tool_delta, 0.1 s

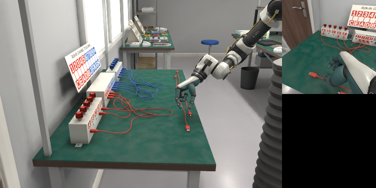R 184 430 998, -4 85 -53, -100 0 6, 12, tips 15 28 124, 15 66 125, 6 44 74, -10 40 66, -21 40 60. Base. Camera 507, 0 35 94, 100 1 0

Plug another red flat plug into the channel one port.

R502500503500500500501t500500500i500500500m500500500r500500500l500500500 B500500500
